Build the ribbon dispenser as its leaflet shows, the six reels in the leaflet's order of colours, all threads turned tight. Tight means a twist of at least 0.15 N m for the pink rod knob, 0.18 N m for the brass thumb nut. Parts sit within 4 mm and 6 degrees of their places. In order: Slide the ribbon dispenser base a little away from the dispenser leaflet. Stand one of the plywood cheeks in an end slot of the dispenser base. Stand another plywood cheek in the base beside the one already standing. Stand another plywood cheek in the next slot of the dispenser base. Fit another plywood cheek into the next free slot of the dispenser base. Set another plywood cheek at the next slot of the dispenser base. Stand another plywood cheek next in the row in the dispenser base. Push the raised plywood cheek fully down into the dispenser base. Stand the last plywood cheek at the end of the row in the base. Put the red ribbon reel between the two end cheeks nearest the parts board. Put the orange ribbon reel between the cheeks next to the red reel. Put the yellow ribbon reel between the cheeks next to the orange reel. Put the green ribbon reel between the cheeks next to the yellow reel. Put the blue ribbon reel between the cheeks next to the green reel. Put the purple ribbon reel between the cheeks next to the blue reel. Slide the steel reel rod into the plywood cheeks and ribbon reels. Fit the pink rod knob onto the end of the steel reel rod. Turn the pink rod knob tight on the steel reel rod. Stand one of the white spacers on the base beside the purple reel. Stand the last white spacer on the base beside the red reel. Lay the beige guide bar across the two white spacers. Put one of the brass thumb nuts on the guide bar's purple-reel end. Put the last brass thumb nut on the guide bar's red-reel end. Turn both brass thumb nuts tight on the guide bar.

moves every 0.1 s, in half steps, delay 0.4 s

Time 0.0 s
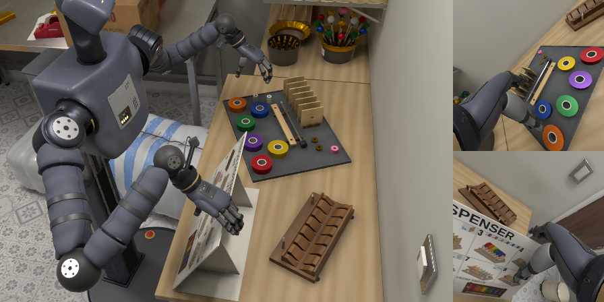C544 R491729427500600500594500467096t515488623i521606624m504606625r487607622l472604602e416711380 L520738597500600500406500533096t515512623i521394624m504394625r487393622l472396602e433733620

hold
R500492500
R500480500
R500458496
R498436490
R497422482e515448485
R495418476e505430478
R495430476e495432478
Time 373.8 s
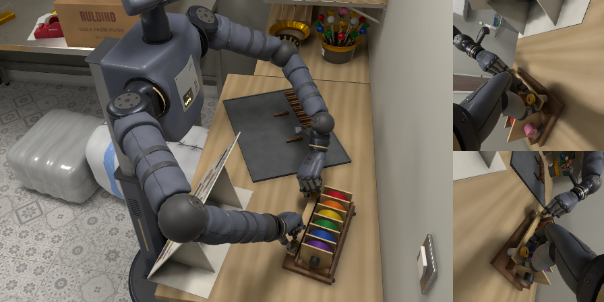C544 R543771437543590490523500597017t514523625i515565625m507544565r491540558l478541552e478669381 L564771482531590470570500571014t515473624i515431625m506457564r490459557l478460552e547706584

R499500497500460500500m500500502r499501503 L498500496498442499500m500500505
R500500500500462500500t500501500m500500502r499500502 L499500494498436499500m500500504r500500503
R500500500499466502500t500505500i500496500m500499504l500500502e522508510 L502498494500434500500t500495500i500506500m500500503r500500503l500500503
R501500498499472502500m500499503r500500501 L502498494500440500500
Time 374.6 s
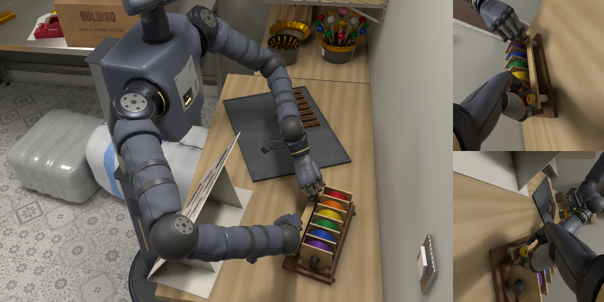C544 R543770436543590513470501595017t515525624i515568625m506544574r490540566l479539559e472683380 L564771481543590501497500600014t515474624i515432626m507457573r490460564l479461558e537719585

R499498504500536500500t500506499i500496499l500501499e482488490 L500502507500560500500t501494498i501511498l500499499
R499500504500546500500t500503500i500498500l500501500 L500500507499568502500t501487496i503520495m500500497r500500497l501500498
R498500503500552500500t500501500i500501500 L500500507501568503500t502480493i504525492l501500497
R499500504500554500500t501508499i501491498m500500499r500500499l501500499e509458497 L502500508502564501500m500500497r500500497l501499497
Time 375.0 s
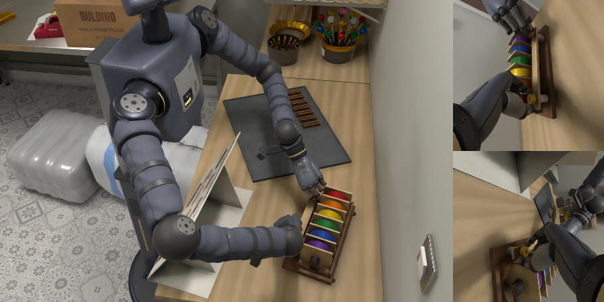C544 R543771436542589514469500595015t515523624i515564625m506543574r490540566l479539560e473684381 L564771481544590505489500599010t515470624i515432625m507457574r490460566l479461560e534724582

R500500507500552500500t503517495i503483494m500500497r500500497l501500497 L502500508500556500500t502479493m500500497r500500497l501500497
R500498507501540498500t503523493i504478491 L503500507499542502500m500500497r500500497l500500498
R501496506503530499500m500500497r500500497l501500497e551444521 L503500507499530502500m500500497r500500497l500500498
R502498501500522500500t502516496i502486495r500500499l500500499e534466518 L501500506499522502500t501486496i502515496m500500499r500500499
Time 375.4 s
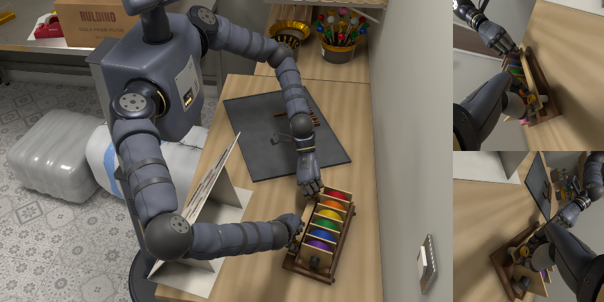C544 R543771436544590499502500600014t514525624i515563625m506543574r490540566l478539560e469681379 L564771481541590485537499593008t515469624i515436625m507457571r490460563l479461557e543710587

Rt500504500i499498500m500500501r500500501l500500501 L501500503t500497499i500504499m500500501r500500501l500500501
R500498500498498499500t500499500i499502500 L499500502500498500500t500502500i500499500m500500502
R500498500500484500500t500497500i499503500 L497500501501484498500t500503500i500499500
R499500497500472500500t500497500i500504500 L498500499502472501500t500504500i500498499
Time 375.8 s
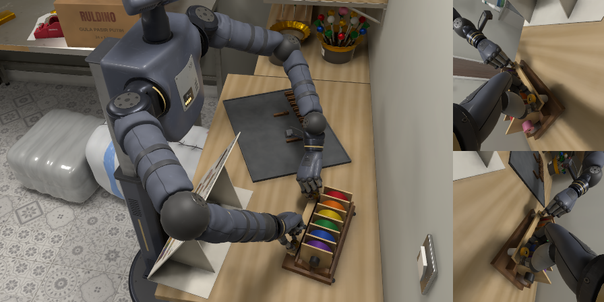C544 R543771436542590488530499596011t515526624i517559624m506544571r490540563l479539556e479668382 L564771482535590473561500579007t515468624i515435626m507457568r491460560l479461554e548701585

R499500494500458500500t500497499i500504500e448560481 L497500498502458501500t500505500i500497499m500500501r500500501e486522510
R497500493500448500500 L496500495500448500500t500505500i500497499m500500502r500500502l500500502e469554510
R499500494500446500500t500501500i500505500m500500501r500500501l500500501 L496500495498438499500
R501500496500446500500t500505500i499499500m500500502r500500502l500500502 L499498494498432499500t500497500i500503500m499500504r499499504l500500504
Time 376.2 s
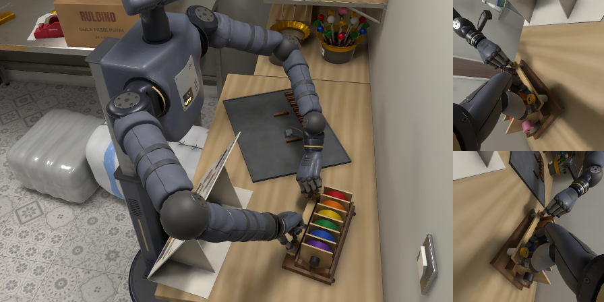C544 R543770437543589489525500597015t515523625i516562625m506544572r490540564l479539557e479668382 L564771482536590475557500582011t515471624i515432626m507457569r491460561l479461555e548701585

R501500498499452502500t500512500i499497500 L502498494501430498500i501509500
R499500497499460502500t500505500i500497500e524508511 L503498492501432498500
R499500497500476500500t500499500i500496500 L502500497499456497500t500496500i500498500r500500501
R501500503500494500500t500503499i500498500 L502500501498486499500
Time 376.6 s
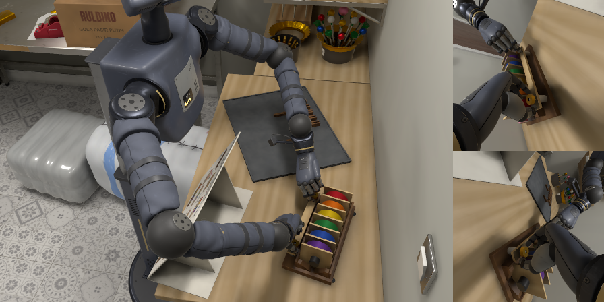C544 R543770436545589505488500599019t515521624i516567625m506544573r490540564l479539558e471679379 L563771482542590491521500598017t515476624i515429625m507457571r491460563l479461557e543711587

R499500504500514500500t500512497i501489497m500500498r500500498l500500499 L501500506500522500500
R499500504500528500500t501518495i502486495m500500497r500500497l501500497 L500500507500550500500t500499500i500504500
R498500506500540500500t500511498i501493498m500500497 L501500506500566500500t501491497i502514497m500500498r500500498l501500498
R498500506500550500500t501511498i501493498m500500497r500500497e487478491 L499500504500570500500t502483494i503521494m500500497r500500497l501500497
